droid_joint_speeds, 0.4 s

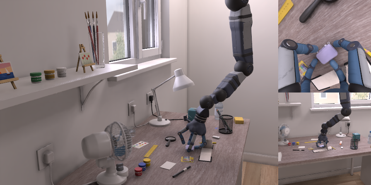R joints -68 -17 78 16 -44 -156, 146 176 17, 29 18 -94, -80 -49 -34, 49, tips 0 -33 134, 43 -1 146, 0 32 133, -43 0 147. Torso joints 647. Base. Camera -612 1349 599, 67 -71 -20, -73 -68 -3

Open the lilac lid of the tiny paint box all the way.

[-0.21, -0.01, -0.06, 0.17, 0.16, 0.09, 0.67, 0.000, 0.000, 0.000, 0.000, 0.000, 0.000, 0.000, 0.000, 0.000, 0.000, 0.000, 0.000, 0.000, 0.000, 0.000, 0.000]
